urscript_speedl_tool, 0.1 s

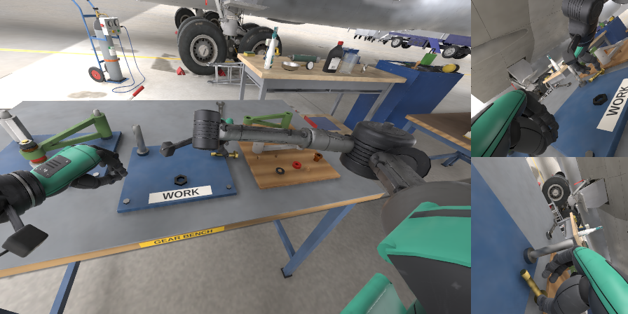R 3 332 437, 39 87 30, -24 -21 95, 26, tips 15 26 124, 24 67 126, 6 67 125, -10 40 66, -22 39 59. L -233 316 283, 22 80 55, -31 59 -74, 0, tips 15 -41 123, 21 -51 125, 4 -50 125, -12 -51 122, -27 -53 110. Base. Head -31 30. Camera 371, 7 64 77, 99 -11 0

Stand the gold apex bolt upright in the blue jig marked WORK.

speedl(in_tool([0.002, 0.003, 0.008, 0.00, 0.00, 0.00]), a=5) # right
rq_move(186) # right
set_thumb([0.000, 0.000, 0.000]) # right
set_index([0.000, 0.000, 0.000]) # right
set_middle([0.000, 0.000, 0.000]) # right
set_ring([0.000, 0.000, 0.000]) # right
set_little([0.000, 0.000, 0.000]) # right
speedl(in_tool([0.000, 0.000, 0.000, 0.00, 0.00, 0.00]), a=5) # left
rq_move(255) # left
set_thumb([0.000, 0.000, 0.000]) # left
set_index([0.000, 0.000, 0.000]) # left
set_middle([0.000, 0.000, 0.000]) # left
set_ring([0.000, 0.000, 0.000]) # left
set_little([0.000, 0.000, 0.000]) # left
set_base([0.000, 0.000, 0.00])
set_head([0.00, 0.00])
